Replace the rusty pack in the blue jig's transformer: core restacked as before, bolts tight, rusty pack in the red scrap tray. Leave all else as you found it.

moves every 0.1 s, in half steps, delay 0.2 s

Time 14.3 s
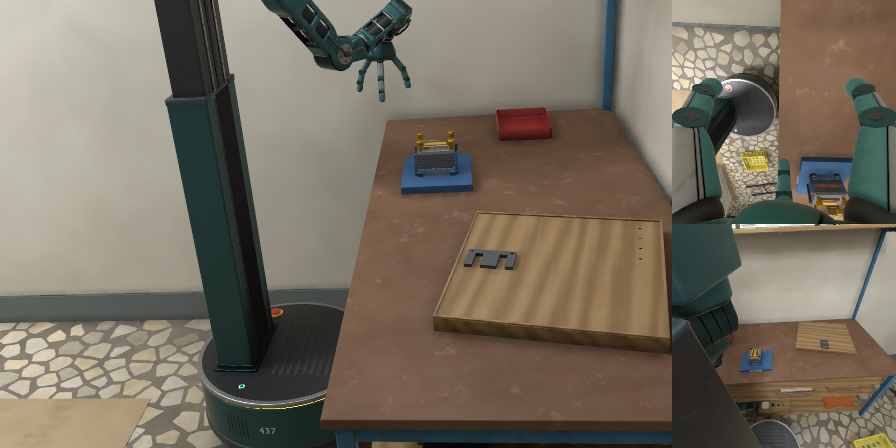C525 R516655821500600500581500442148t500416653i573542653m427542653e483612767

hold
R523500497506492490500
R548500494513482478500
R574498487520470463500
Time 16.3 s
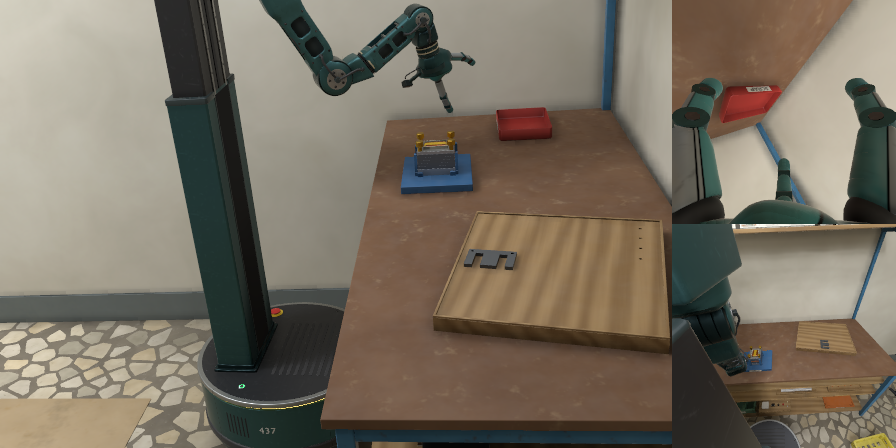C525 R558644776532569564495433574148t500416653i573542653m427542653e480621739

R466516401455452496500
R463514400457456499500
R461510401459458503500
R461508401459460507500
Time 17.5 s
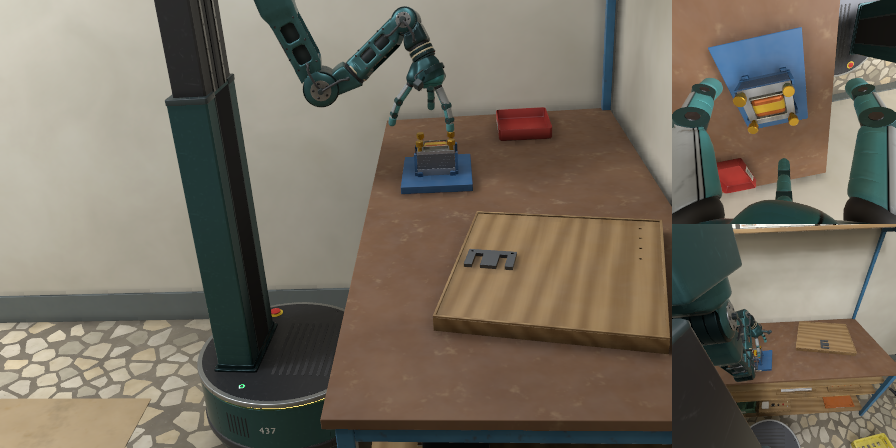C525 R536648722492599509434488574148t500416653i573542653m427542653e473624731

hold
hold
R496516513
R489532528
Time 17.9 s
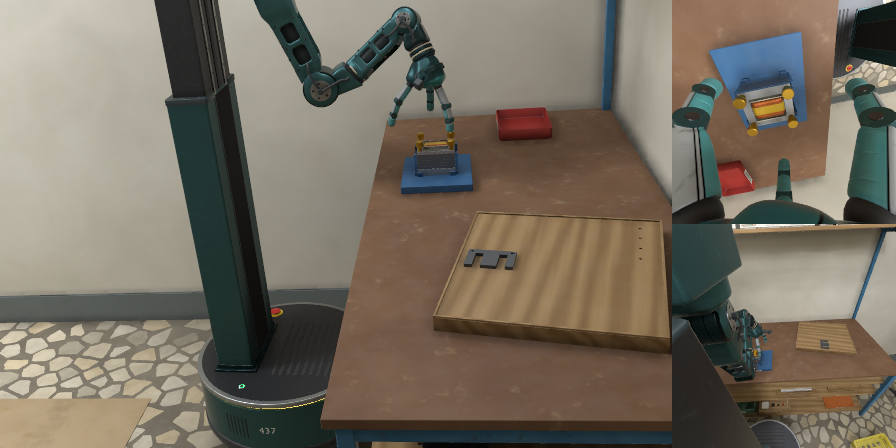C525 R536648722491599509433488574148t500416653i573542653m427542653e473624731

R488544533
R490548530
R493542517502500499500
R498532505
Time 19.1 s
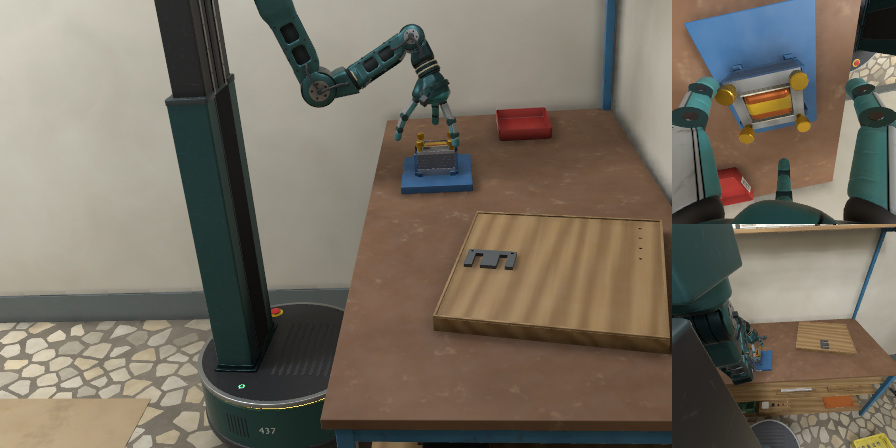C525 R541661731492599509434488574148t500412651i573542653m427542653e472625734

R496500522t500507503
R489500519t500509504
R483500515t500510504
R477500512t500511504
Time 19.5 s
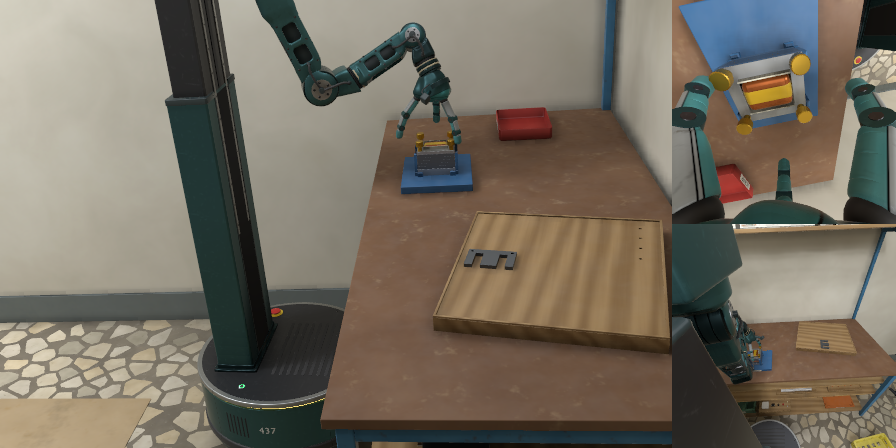C525 R541661735492599509433488573148t500410650i573542653m427542653e472624735

R472502503t500510503
R476500496
R482500491t500499500
R487500488t500495499
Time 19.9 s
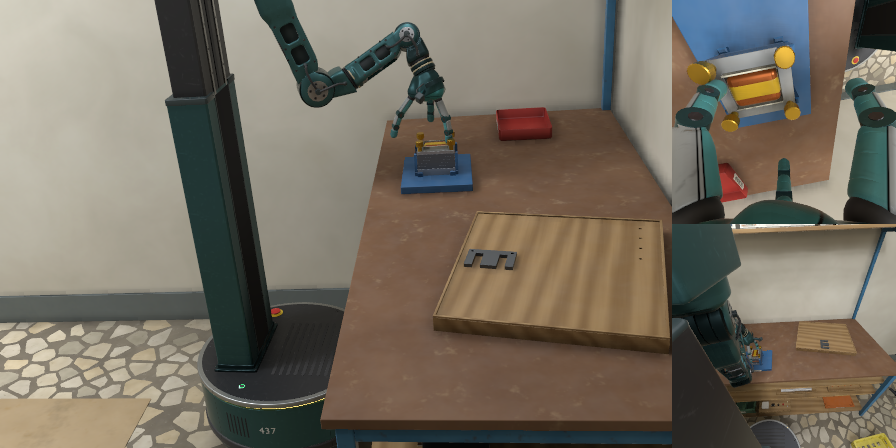C525 R537661737492599509433488573148t500422654i573542653m427542653e469625735

R492500484t500495498
R496500484
R502500481t500495498
R506500481t500494498
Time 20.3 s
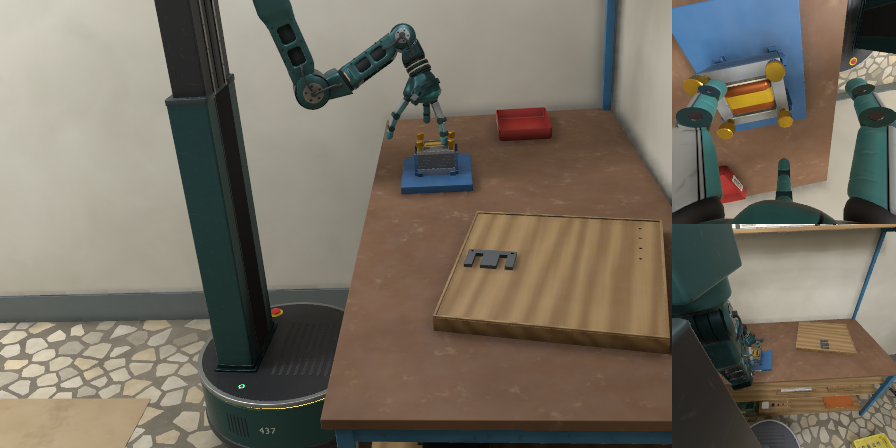C525 R535661734492599509433487573148t500420654i573542653m427542653e467626734

R513500482t500492498
R521500487t500491497
R526498494t500491497
R528498502t500491496
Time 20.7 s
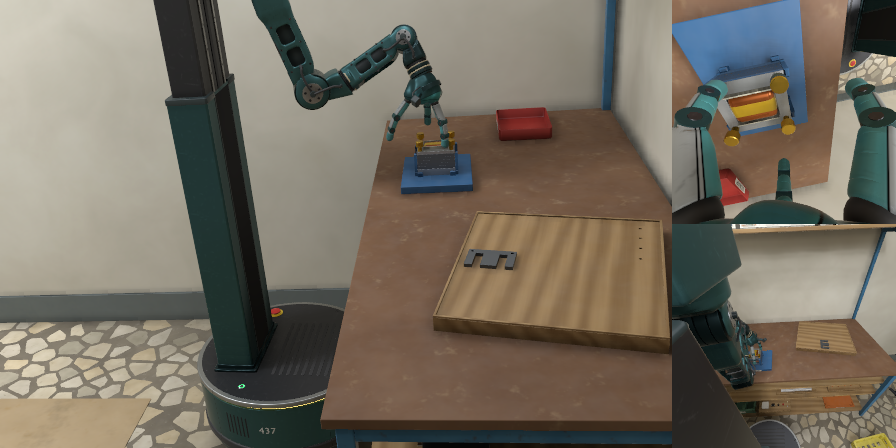C525 R536661731491599509434487574148t500419654i573542653m427542653e468626734

R525498510t500492497
R520500517
R512500519t500501500
R503498519t500504501
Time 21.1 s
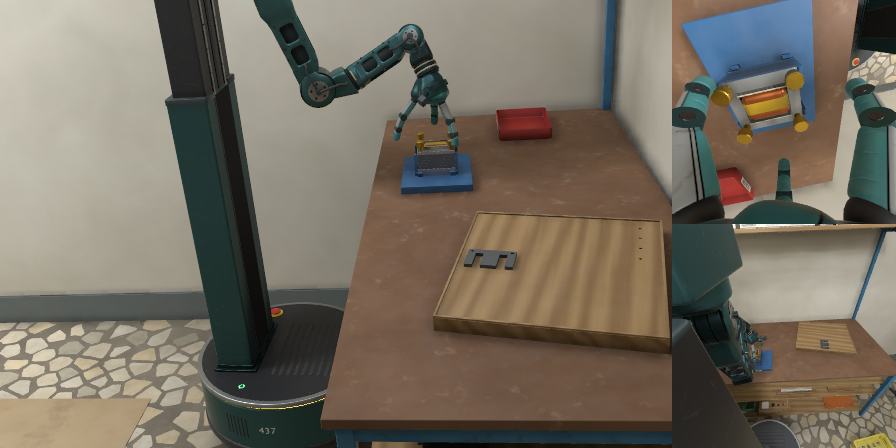C525 R540661732492599509434487574148t500408650i573542653m427542653e472625734

R496498518t500506502
R492500515t500508503
R485502514t500509504
R479500513t500511505
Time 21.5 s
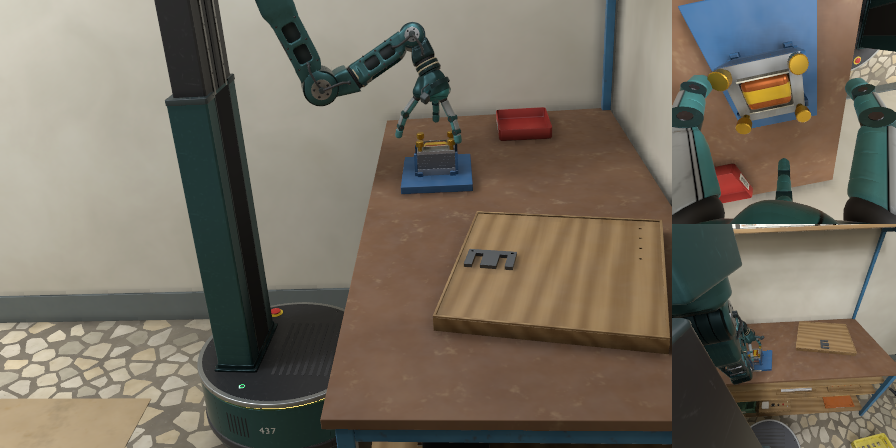C525 R541661735492599509433488573148t500408649i573542653m427542653e472624735

R474500506t500512505
R472502498t500511505
R475502490t500507503
R481502485t500503501
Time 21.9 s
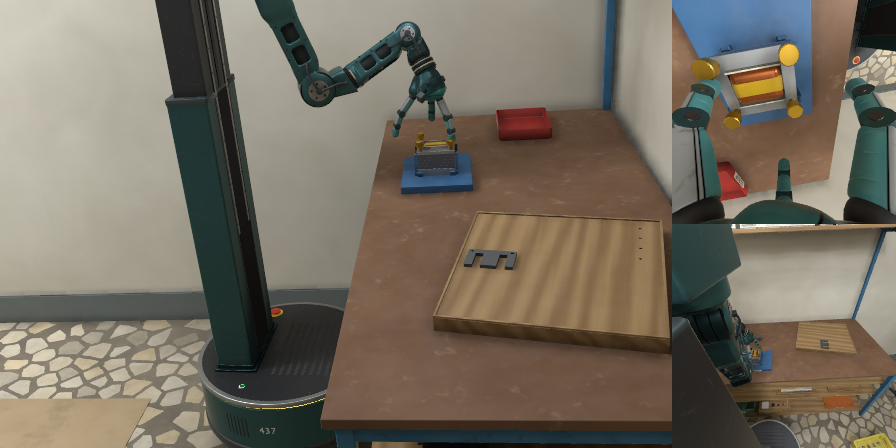C525 R537661737492599509432488572148t500418653i573542653m427542653e469625735

R492500484t500497498
R496500484t500495498
R501500484t500495498
R506500481t500494498
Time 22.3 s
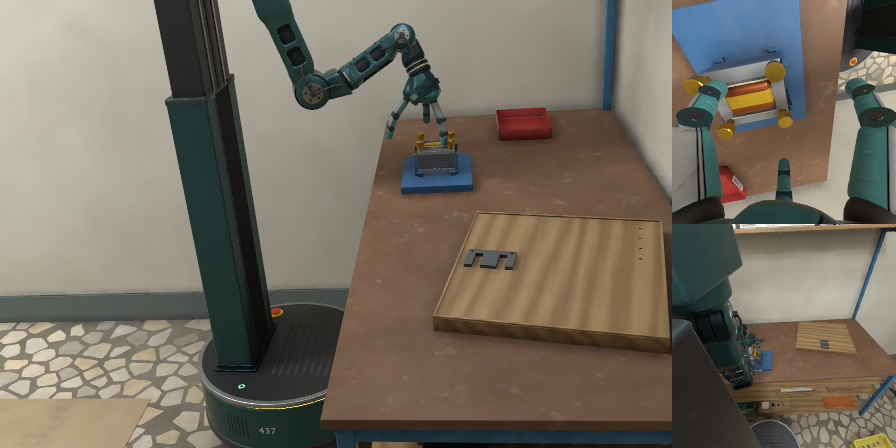C525 R535661734492599510433487573148t500421654i573542653m427542653e467626734

R513500482t500492497
R520498486t500491497
R526498494t500490497
R529498499t500489496
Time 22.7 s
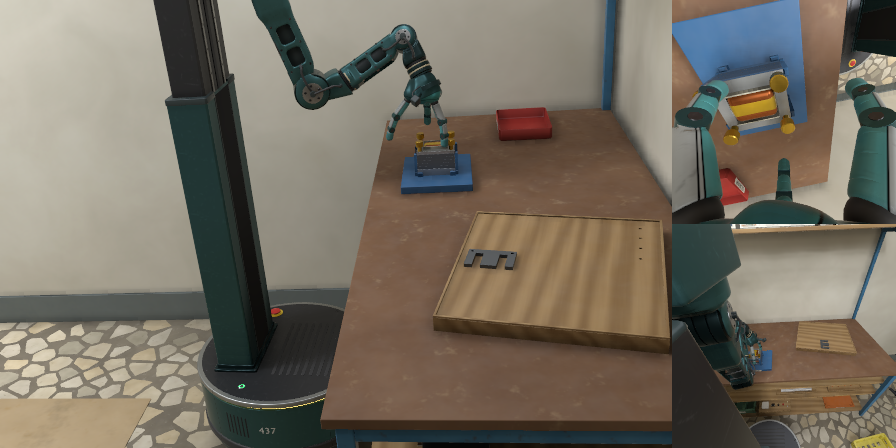C525 R535661731491599510434487574148t500421654i573542653m427542653e468626734

R529498508t500490496
R524500517t500494497
R514500520
R505500518t500502501
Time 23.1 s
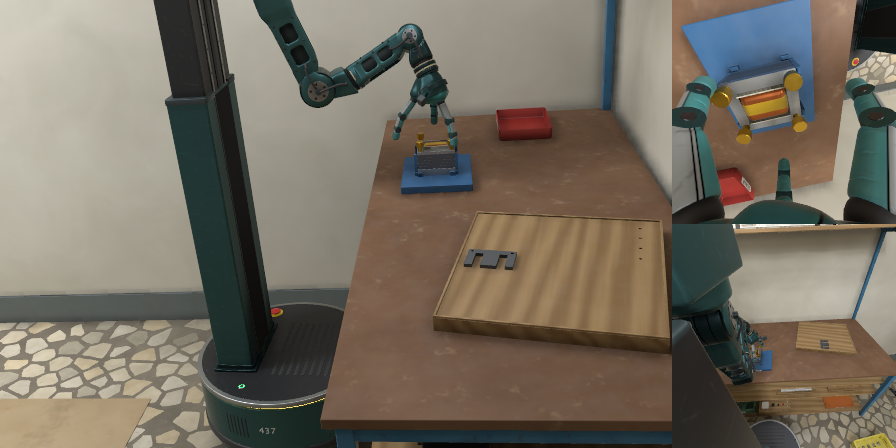C525 R540661732492599509434487574148t500409649i573542653m427542653e472625734

R497498517t500504502
R491500518t500506503
R488500515t500509504
R481500512t500511505
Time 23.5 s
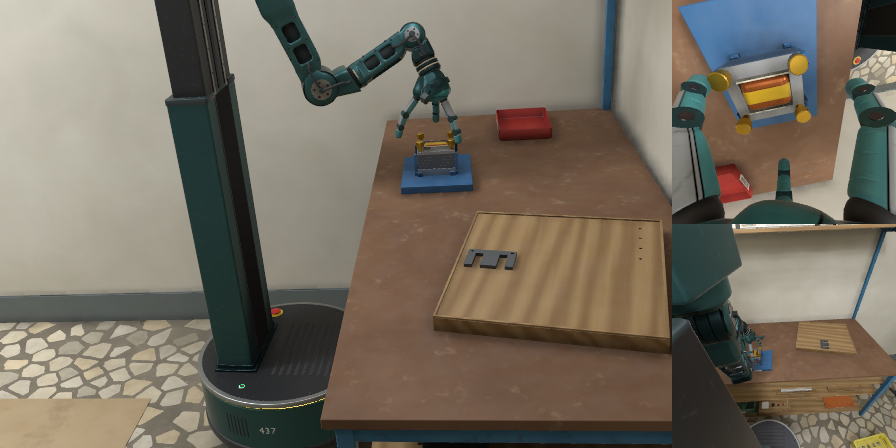C525 R541661735492599509433488574148t500406649i573542653m427542653e472624735

R477500507t500513505
R473502500t500513505
R473502491t500510503
R477502485
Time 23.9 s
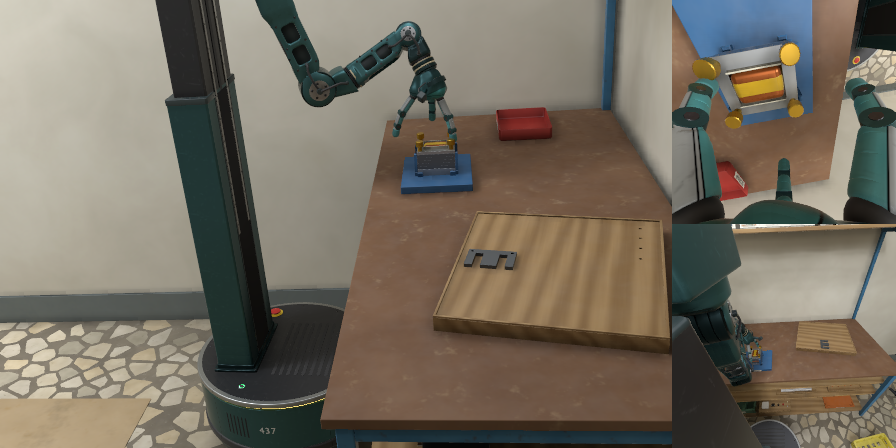C525 R538660738492599509432488572148t500416653i573542653m427542653e469625735

R489500483t500498499
R498500483t500495498
R504500485t500494498
R505500484
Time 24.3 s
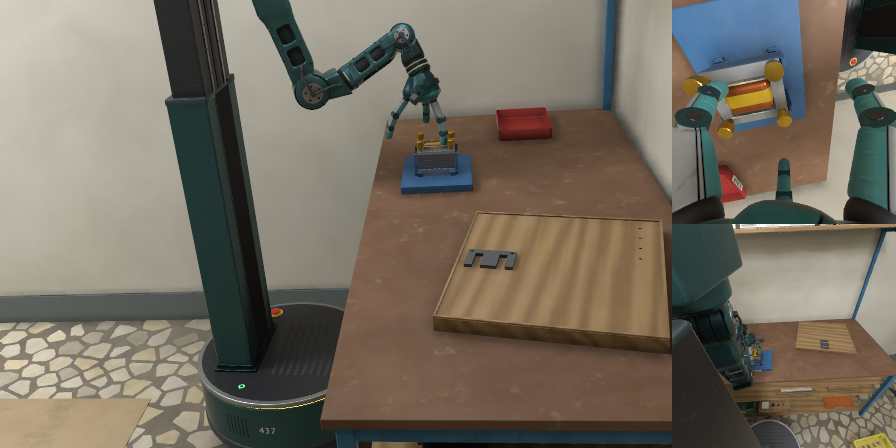C525 R535661734492599510433487573148t500420654i573542653m427542653e467626734

R512500483t500493498
R519500484t500491498
R525498492t500490497
R529498499t500489496
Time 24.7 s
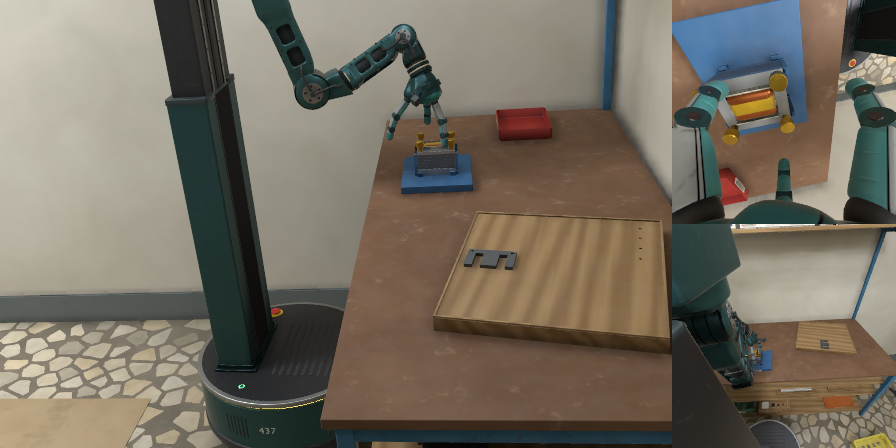C525 R535661731491599509434487574148t500421654i573542653m427542653e468626734

R528498506t500490496
R528498515t500492496
R517498521t500498499
R505500520t500502501
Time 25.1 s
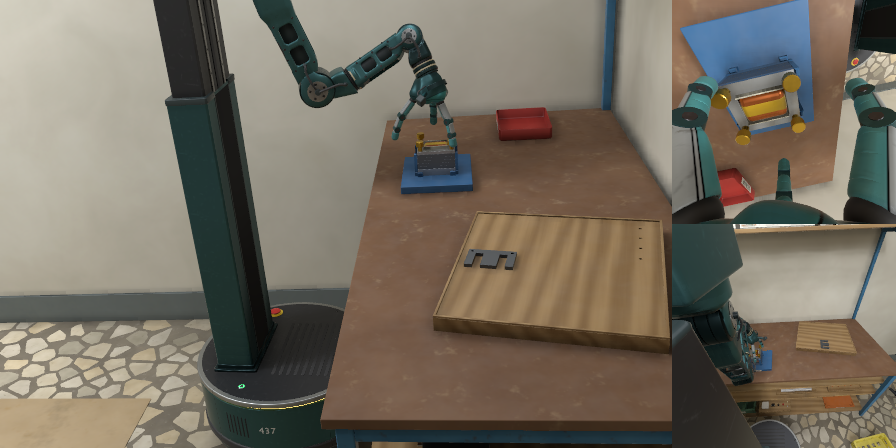C525 R540661731492599510435487575148t500409650i573542653m427542653e472625734

R497500517t500504502
R493500517t500506503
R488500515t500509504
R482500513t500511504
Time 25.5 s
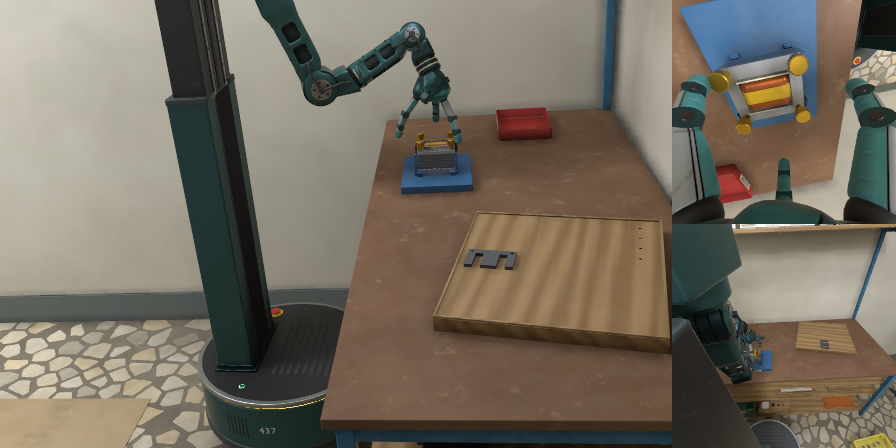C525 R541661735492599509433488574148t500406649i573542653m427542653e472624735

R478500509t500513505
R475500504t500514505
R479502497t500511504
hold
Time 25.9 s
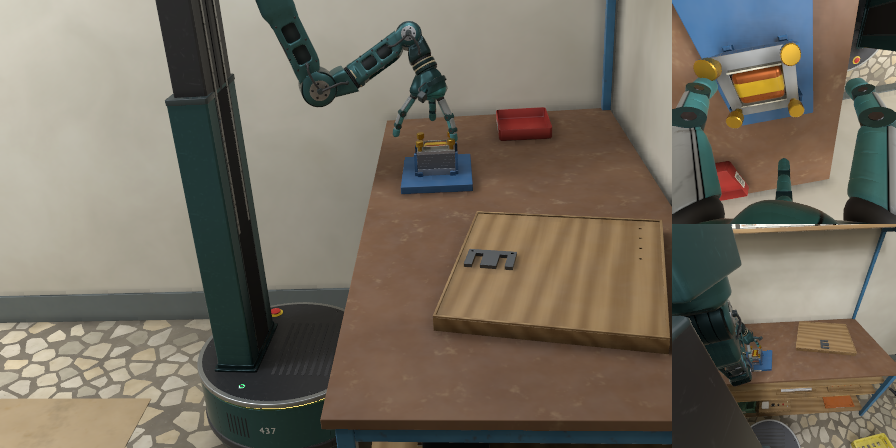C525 R538660738492599509432488572148t500416652i573542653m427542653e469625735

R498500496t500498500
Rt500495498
Rt500495498
Rt500497499
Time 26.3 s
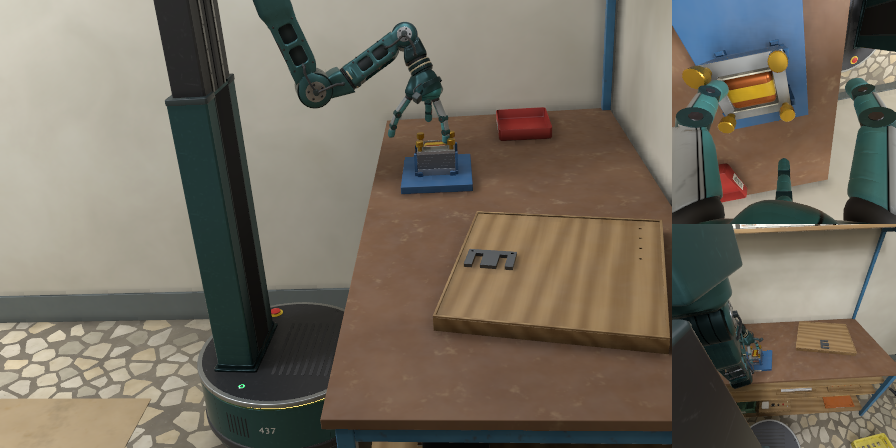C525 R537661737492599509433488573148t500419654i573542653m427542653e469625735

R496500497t500497499
R492500493t500497499
R489500487t500497499
R492500484
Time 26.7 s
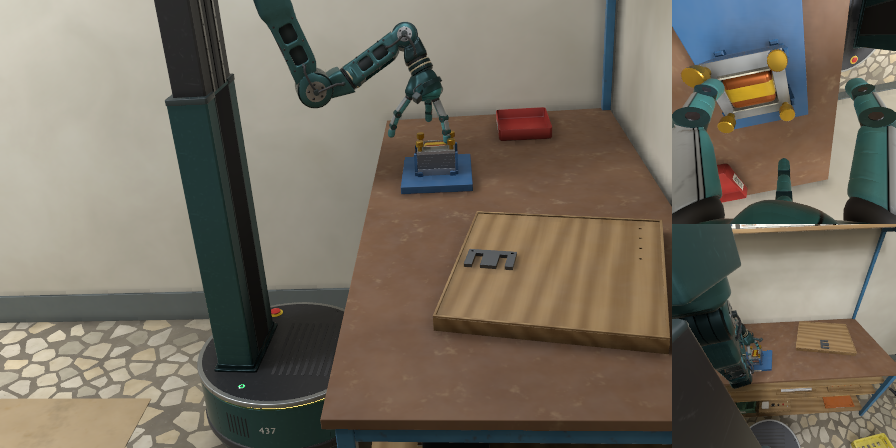C525 R536661736492599509433488573148t500417653i573542653m427542653e468626735

R497500481t500496499
R503500479
R510500479t500493498
R515500481t500491497
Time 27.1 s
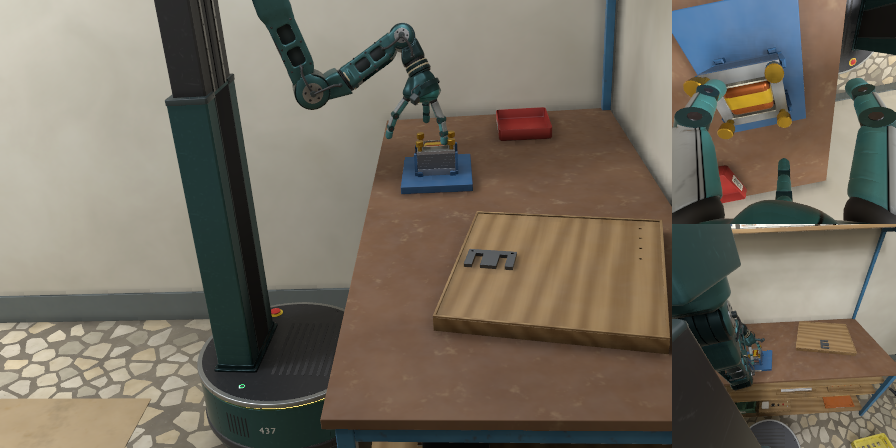C525 R534661733492599509433487573148t500420654i573542653m427542653e467626734

R521500489t500491496
R527500495t500491496
R528498502t500492496
R526498512
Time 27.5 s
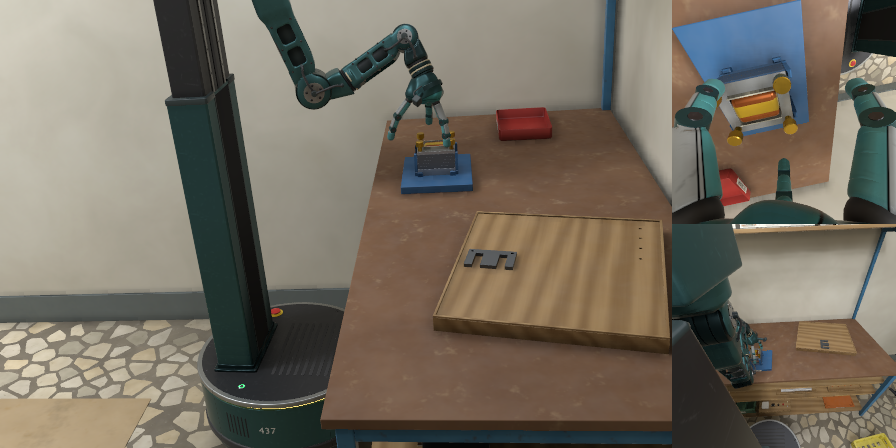C525 R537661730491599509435487575148t500416652i573542653m427542653e469625734

R517500516
R509500518t500502501
R502498517t500504502
R497498517t500506503
